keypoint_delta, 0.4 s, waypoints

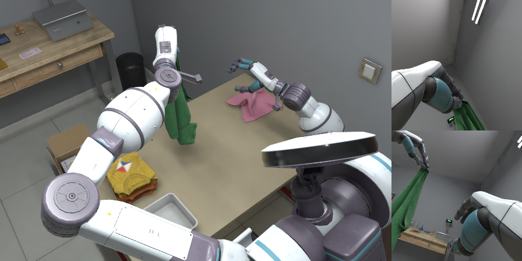R 114 886 1181, -78 47 42, -28 -85 44, 55, tips 22 20 153, 30 96 154, 5 95 154. L -125 645 1099, -9 45 89, 5 89 -44, 0, tips 20 -47 154, 32 -61 154, 6 -62 155. Base. Camera 1307, -4 70 71, 100 5 0

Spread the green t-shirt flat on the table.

R487515482472480483500480509t500500500i500500500m500500500 L500500500t505471488i497518492m501511495 B500500500
